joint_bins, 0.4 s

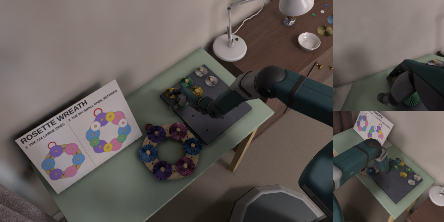R joints -16 92 70 -44 67, 716 223 872, 42 69 -58, 85 -52 0, 26, tips 16 18 124, 15 75 126, 6 44 74. Torso joints 872. Base. Camera 117 671 2132, 40 -28 -87, -59 -81 -1

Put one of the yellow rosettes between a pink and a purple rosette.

142 139 106 138 129 70 128 128 128 128 128 128 128 128 128 128 128 128 128
